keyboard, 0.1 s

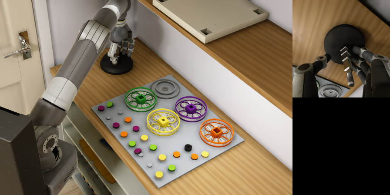R -80 1214 1644, 1 100 0, 46 0 89, 63, tips 0 -45 176, 30 42 178, 0 42 178, -30 42 178. Base. Camera 1283, 3 67 74, 100 -4 0

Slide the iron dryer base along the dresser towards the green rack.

> a7 s12 x1
